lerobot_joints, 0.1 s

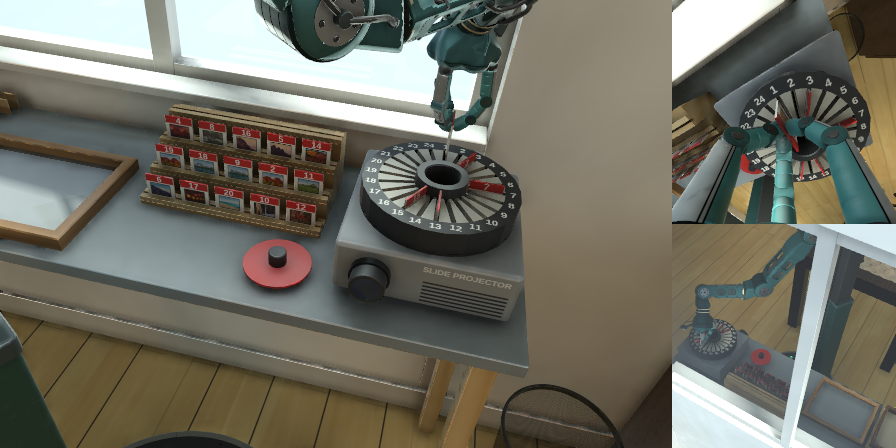R joints 14 29 70 38 -87 106, 565 -52 207, 2 -2 -100, -48 -88 1, 0, tips 0 -6 151, 9 5 152, -6 3 152. Torso joints 838. Base. Camera -99 -412 591, 59 50 -63, 69 -72 7
{"j1.pos": 13.8, "j2.pos": 28.9, "j3.pos": 70.3, "j4.pos": 37.7, "j5.pos": -86.7, "j6.pos": 106.3, "grip.pos": 0, "thumb_x.pos": 0.0, "thumb_y.pos": -5.9, "thumb_z.pos": 151.5, "index_x.pos": 9.0, "index_y.pos": 5.2, "index_z.pos": 151.6, "middle_x.pos": -5.7, "middle_y.pos": 3.3, "middle_z.pos": 151.5, "t1.pos": 838.3, "forward.pos": 0.0, "left.pos": 0.0, "turn_left.pos": 0.0}

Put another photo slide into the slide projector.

{"j1.pos": 13.9, "j2.pos": 28.7, "j3.pos": 68.4, "j4.pos": 37.8, "j5.pos": -85.0, "j6.pos": 104.9, "grip.pos": 17, "thumb_x.pos": 0.0, "thumb_y.pos": 15.4, "thumb_z.pos": 136.7, "index_x.pos": -18.5, "index_y.pos": -10.5, "index_z.pos": 129.0, "middle_x.pos": 21.1, "middle_y.pos": -12.0, "middle_z.pos": 128.7, "t1.pos": 838.3, "forward.pos": 0.1, "left.pos": 0.0, "turn_left.pos": 0.0}
